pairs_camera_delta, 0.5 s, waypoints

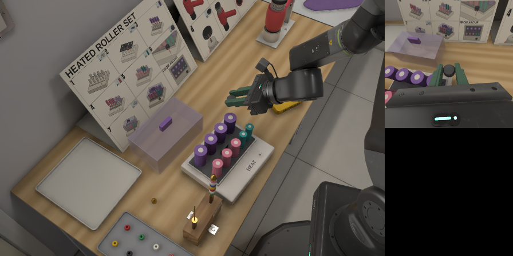R 113 -85 1023, -73 7 68, 40 -76 51, 27. Base. Camera 943, 0 -56 -83

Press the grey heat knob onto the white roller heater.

position x=+63 y=+79 z=-56 rotation rx=-0.1 ry=+0.6 rz=+1.3 grip=-26 | base forward=+0 left=+0 turn_left=+0.0
